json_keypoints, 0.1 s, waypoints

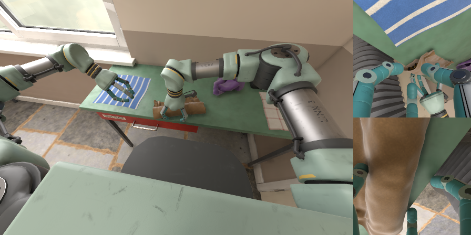R 428 80 758, -2 0 -100, -100 -1 2, 93, tips 0 -80 146, 36 20 147, -36 21 147. L 456 309 826, 1 -64 -77, 100 1 0, 33, tips 0 25 146, 21 -12 147, -21 -12 147. Base. Head 10 56. Camera 95 15 1243, 55 9 -83, 17 -99 0
{"right": {"points": [430.1, 79.8, 878.4, 483.8, 80.7, 757.2, 371.3, 79.3, 759.6], "thumb": [0.0, -80.3, 146.4], "index": [35.7, 20.4, 146.7], "middle": [-35.9, 20.6, 146.7]}, "left": {"points": [454.4, 385.8, 917.6, 482.0, 309.1, 825.7, 429.1, 308.4, 825.6], "thumb": [0.0, 24.7, 146.5], "index": [21.2, -12.0, 146.7], "middle": [-20.9, -12.2, 146.6]}, "base": [0.0, 0.0, 0.000], "head": [0.173, 0.976]}

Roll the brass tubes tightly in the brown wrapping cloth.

{"right": {"points": [433.3, 66.4, 878.4, 487.2, 73.6, 757.8, 376.7, 59.5, 759.0], "thumb": [0.0, -80.1, 146.5], "index": [36.2, 20.6, 146.6], "middle": [-36.2, 21.1, 146.6]}, "left": {"points": [453.6, 386.6, 917.2, 481.3, 309.8, 825.3, 428.0, 309.1, 825.2], "thumb": [0.0, 25.5, 146.7], "index": [21.7, -12.4, 146.8], "middle": [-21.6, -12.7, 146.7]}, "head": [0.167, 0.975]}
